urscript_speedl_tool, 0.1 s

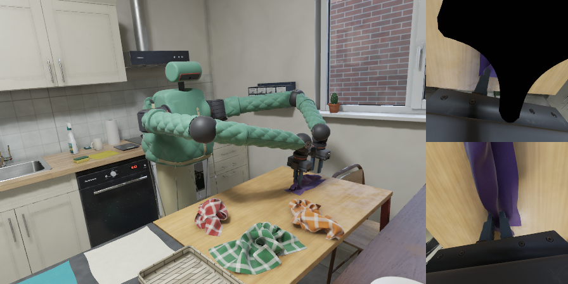R 380 534 1272, -9 99 11, 62 14 -77, 12. L 505 513 1362, -8 99 11, -62 -14 77, 30. Base. Camera 707, -2 23 97, 100 8 0

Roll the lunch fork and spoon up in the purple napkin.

speedl(in_tool([0.000, 0.000, 0.000, 0.00, 0.00, 0.00]), a=5) # right
rq_move(240) # right
speedl(in_tool([0.012, 0.006, 0.005, 0.07, 0.22, -0.01]), a=5) # left
rq_move(174) # left
set_base([0.000, 0.000, 0.00])
